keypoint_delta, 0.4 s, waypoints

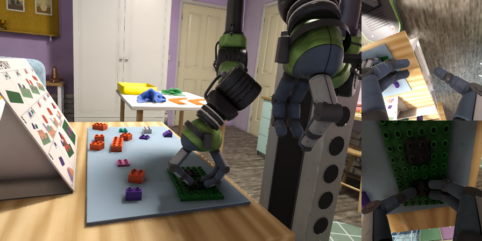R 56 260 531, 0 100 0, 97 0 23, 21, tips 0 -18 128, 12 20 130, -12 20 130. L 161 88 326, 0 100 -1, -7 -1 -100, 44, tips 0 31 130, 12 -30 131, -12 -30 131. Base. Camera 278, 2 21 98, 100 -7 0

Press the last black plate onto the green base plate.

R501501500514499505485499498t500502499i500498499m500498499 L499500499501501505500501496t500500500i500500500m500500500 B500500500
